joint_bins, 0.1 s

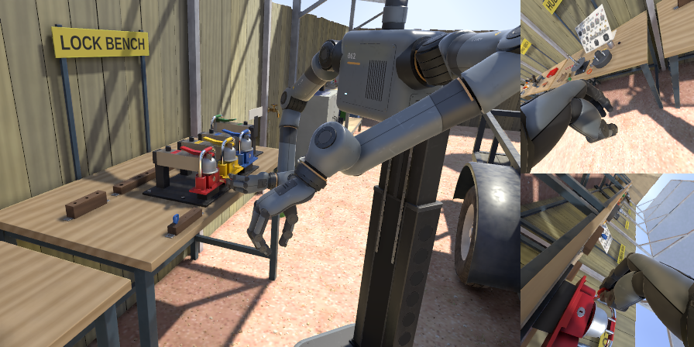R joints 5 57 -77 86 -79 -83 63, 409 -336 950, 67 -74 0, 74 66 10, 0, tips 16 38 123, 24 53 126, 6 55 125, -13 47 121. L joints 63 88 -97 117 35 -29 70, 557 298 1071, 0 0 -100, -99 17 0, 24, tips 17 -27 124, 25 -67 125, 6 -67 125, -14 -67 121. Torso joints 862. Base. Camera 867 882 1437, -41 -85 -33, -91 42 3

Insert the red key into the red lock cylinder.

128 131 125 121 121 128 132 0 128 128 128 128 128 128 128 128 128 128 128 128 128 128 128 128 128 128 128 65 128 128 128 128 128 128 128 128 128 128 128 128 128 128 128 128
